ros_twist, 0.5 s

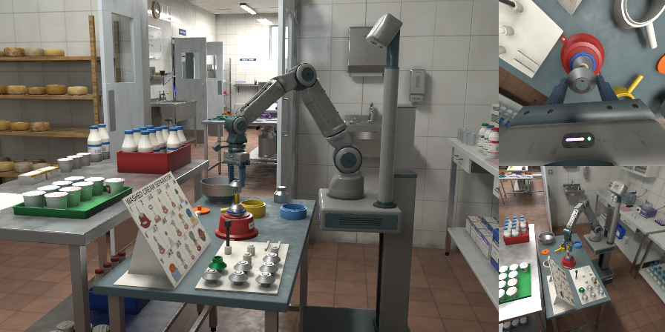R 493 208 206, 0 0 -100, 70 -71 0, 57. Base. Camera 229 2030 609, 11 -98 -18, -99 -12 0

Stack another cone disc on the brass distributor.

twist: {linear: {x: 0.001, y: -0.004, z: -0.020}, angular: {x: 0.00, y: 0.00, z: 0.00}}
gripper: {position: 0.052}
cmd_vel: {linear: {x: 0.000, y: 0.000}, angular: {z: 0.000}}
